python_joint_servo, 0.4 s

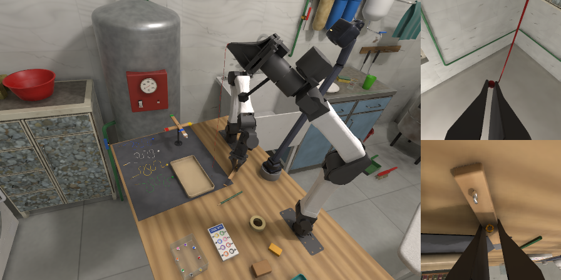R joints 75 -19 147 25 109 33, 154 -78 12, 42 32 -85, -61 80 0, 17. L joints 38 -3 54 7 76 3, 340 30 654, 51 -70 51, 77 63 9, 8. Camera 665 566 854, -37 -68 -64, -91 41 8
right.servo_j([1.303, -0.323, 2.573, 0.434, 1.897, 0.576])
right.gripper.move(0.017)
left.servo_j([0.656, -0.051, 0.947, 0.126, 1.324, 0.045])
left.gripper.move(0.008)

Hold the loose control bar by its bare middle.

right.servo_j([1.304, -0.367, 2.459, 0.630, 1.913, 0.558])
right.gripper.move(0.007)
left.gripper.move(0.005)
